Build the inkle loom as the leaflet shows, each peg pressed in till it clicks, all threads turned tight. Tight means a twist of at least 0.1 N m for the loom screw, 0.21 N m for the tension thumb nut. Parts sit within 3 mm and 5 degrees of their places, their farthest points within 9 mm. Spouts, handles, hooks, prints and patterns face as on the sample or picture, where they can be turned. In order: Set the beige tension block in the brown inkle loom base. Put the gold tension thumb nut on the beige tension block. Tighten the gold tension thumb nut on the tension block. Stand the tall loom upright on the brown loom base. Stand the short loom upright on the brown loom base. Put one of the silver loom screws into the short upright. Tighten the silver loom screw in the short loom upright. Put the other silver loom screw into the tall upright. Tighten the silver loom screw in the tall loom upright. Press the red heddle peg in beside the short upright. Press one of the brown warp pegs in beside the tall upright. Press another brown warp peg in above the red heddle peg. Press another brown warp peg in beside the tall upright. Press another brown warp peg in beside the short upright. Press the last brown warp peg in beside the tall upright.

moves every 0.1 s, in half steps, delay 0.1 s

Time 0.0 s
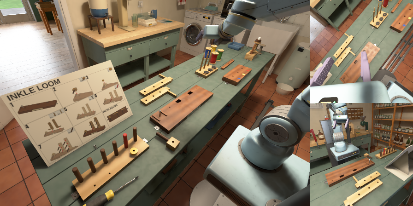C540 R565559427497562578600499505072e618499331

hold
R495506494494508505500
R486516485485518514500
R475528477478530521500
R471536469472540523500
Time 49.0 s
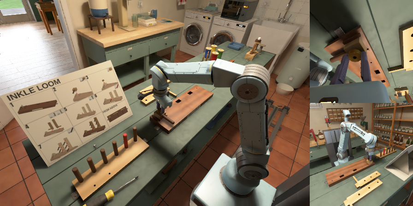C540 R508637398501600500468500595030e575568354

R514502500501604499500
R513502499501598499500
R510502499503574500500
R506502497503546500500
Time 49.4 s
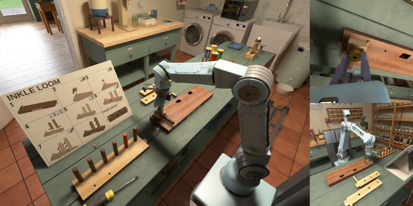C540 R511637398500600499535501594030e576568352

R503502500501522499500
hold
hold
R494500503500456500510
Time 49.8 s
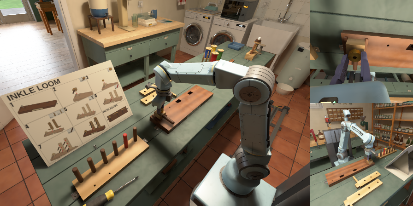C540 R511637398500600499544501590030e576568351

R489500505500414500500
R486500505500396500500
R484502501500394500500
R484500498499392501500
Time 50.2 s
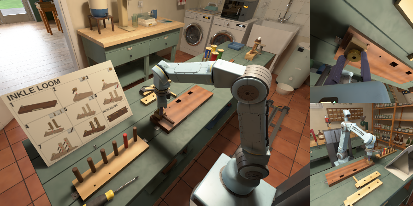C540 R509637398501600500476500597040e575568354

R485500495497392500500
R486500491499394499500
R488500487500392500500
R493498484499394501500
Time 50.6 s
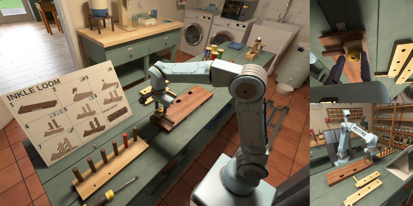C540 R506637396501600500413501549040e575569357

R496500484497392500500
R499500484497392500500
R503500483499394501500
R506500483499392501500
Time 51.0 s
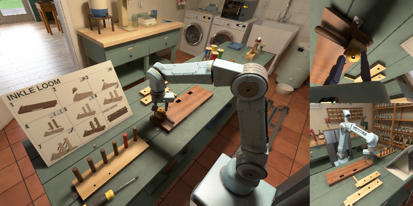C540 R505637393500600500404500472040e577568358

R508500485499392499500
R510500488499392499500
R514498489499392501500
R516500493499396501500
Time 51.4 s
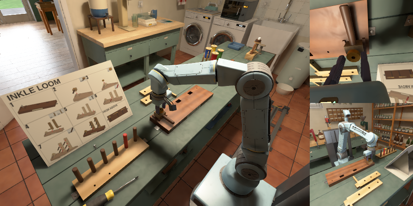C540 R508637390501600500454500411040e580567358

R516500496497400500500
R516500499497400500500
R516500502499402501500
R514500506499402501500
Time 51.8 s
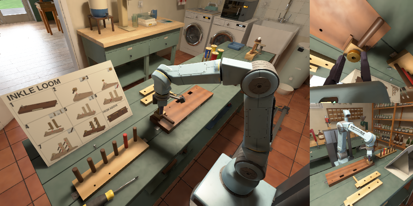C540 R511637390501600500528499404040e584566359

R512500507500402500500
R512500510500402500500
R510498510497402500500
R507500513497402500500
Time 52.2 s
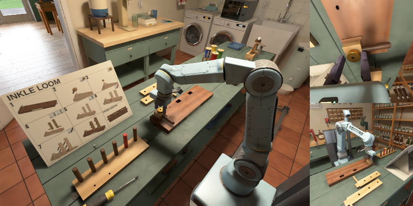C540 R514637392501600500585499447040e586566361

R504500513499402501500
R502500514499402501500
R498500513497418500500
R495500510499444499460
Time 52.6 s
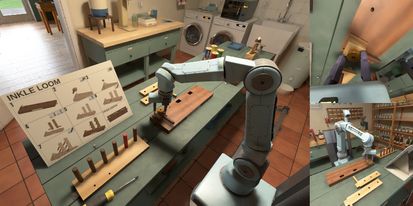C540 R514637395501600500599499513040e587566363

R496500501500494500500
R499500493501554501500
R499500487503590500500
R496500487501600499500
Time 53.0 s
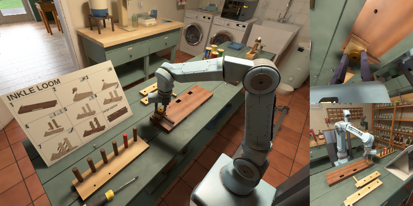C540 R514637394501600500599499487030e586566362

R495500489501600499500
R492500488503602500500
R490500490503600500500
R490500493503602500500
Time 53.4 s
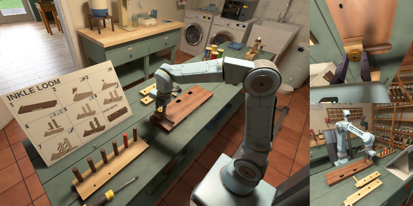C540 R512637391501600500564499423030e585566360

R487500495503602500500
R487500498503600500500
R486500500503600500500
R486500502503600500500
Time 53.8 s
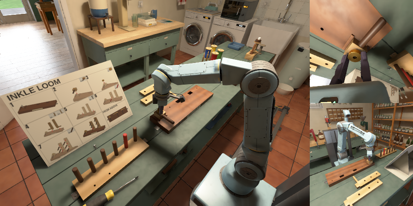C540 R510637390501600499493499400030e582567359

R487500507503602500500
R488500508504604499500
R490502510504604499500
R493502512504606499500
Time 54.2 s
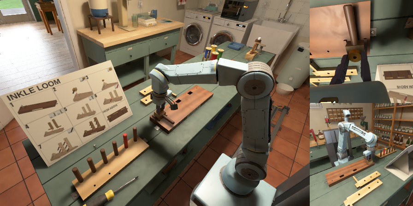C540 R507637392500600499426500433030e579568358

R494502514503606497500
R497502514503606497500
R500502514503606497500
R502500514501606499500
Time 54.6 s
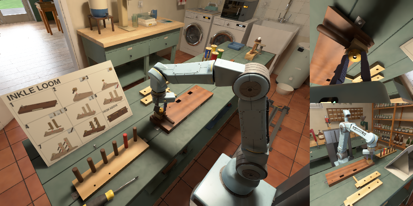C540 R506637394500600500400500506030e576568357

R505500514501608499500
R508500514501610499500
R511500512503610497500
R511500509503606497500
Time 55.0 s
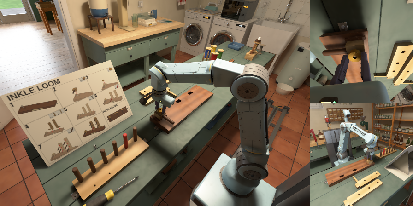C540 R507637397500600500435500576030e575569356

R514502506501610499500
R516502502500608500500
R514500500500602500500
R507500499500568500500
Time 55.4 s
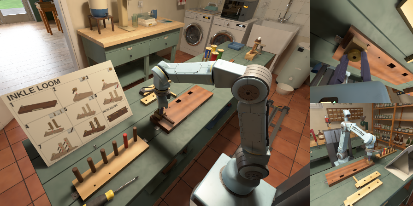C540 R510637398500600500507500600032e576568353

R504500499500528500500
hold
R500500500
R500500500499504499500
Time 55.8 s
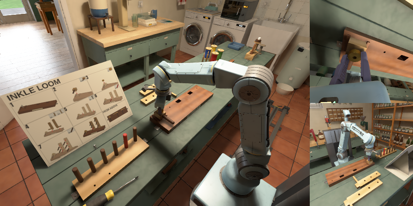C540 R510637398500600500519500598030e576568352

R504500499500526500500
R506500497500550500500e499502487
R504500499500542500500
hold
